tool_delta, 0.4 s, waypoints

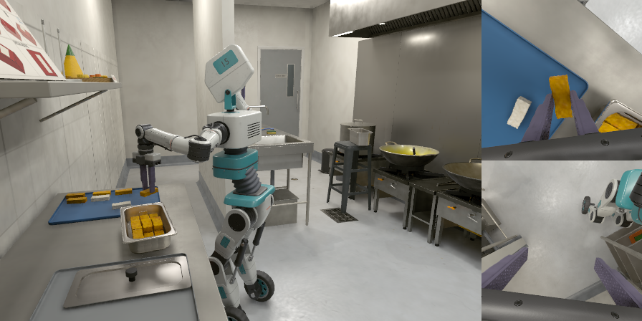R -14 132 2231, 0 100 0, -42 0 -91, 128. L -414 457 1375, -1 100 0, 86 1 -51, 32. Base. Camera 555, 0 23 97, 100 1 0

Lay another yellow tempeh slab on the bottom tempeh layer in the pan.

R500500500 L410616499500499456498 B500500500
